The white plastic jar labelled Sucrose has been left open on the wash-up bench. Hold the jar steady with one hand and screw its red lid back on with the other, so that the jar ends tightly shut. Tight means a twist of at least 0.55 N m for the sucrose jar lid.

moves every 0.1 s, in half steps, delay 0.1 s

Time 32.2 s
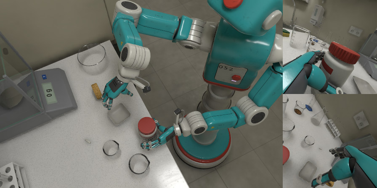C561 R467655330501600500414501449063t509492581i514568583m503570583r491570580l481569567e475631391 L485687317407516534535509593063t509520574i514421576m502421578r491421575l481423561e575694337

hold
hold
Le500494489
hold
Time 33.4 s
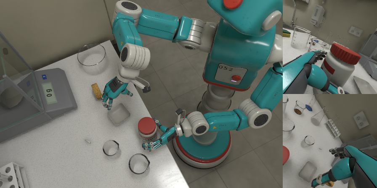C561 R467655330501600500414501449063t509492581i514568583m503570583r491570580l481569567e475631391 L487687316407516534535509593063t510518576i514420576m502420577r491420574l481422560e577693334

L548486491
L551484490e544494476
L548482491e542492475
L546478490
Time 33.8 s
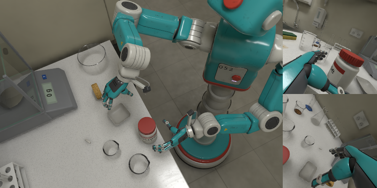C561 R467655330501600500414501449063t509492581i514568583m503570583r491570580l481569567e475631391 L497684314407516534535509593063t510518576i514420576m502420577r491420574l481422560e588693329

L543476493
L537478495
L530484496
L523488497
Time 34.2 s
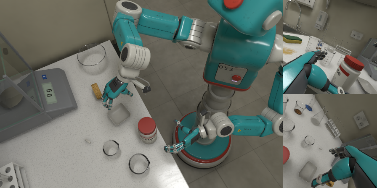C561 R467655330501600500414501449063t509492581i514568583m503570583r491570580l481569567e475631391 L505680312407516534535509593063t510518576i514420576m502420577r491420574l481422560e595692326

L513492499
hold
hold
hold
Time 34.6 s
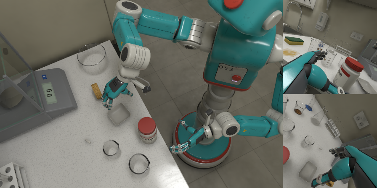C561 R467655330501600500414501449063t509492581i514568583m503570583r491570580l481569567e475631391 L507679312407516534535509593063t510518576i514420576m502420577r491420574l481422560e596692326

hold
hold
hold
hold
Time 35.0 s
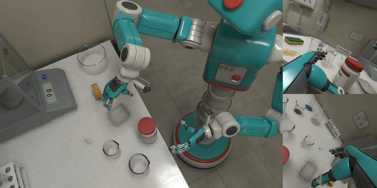C561 R467655330501600500414501449063t509492581i514568583m503570583r491570580l481569567e475631391 L507679312407516534535509593063t510518576i514420576m502420577r491420574l481422560e596692326

hold
hold
hold
hold
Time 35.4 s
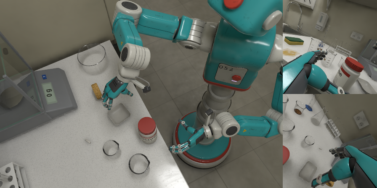C561 R467655330501600500414501449063t509492581i514568583m503570583r491570580l481569567e475631391 L507679312407516534535509593063t510518576i514420576m502420577r491420574l481422560e596692326

hold
hold
hold
hold
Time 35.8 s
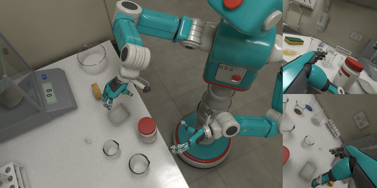C561 R467655330501600500414501449063t509492581i514567583m503570583r491570580l481569567e475631391 L507679312407516534535509593063t510518576i514420576m502420577r491420574l481422560e596692326

done
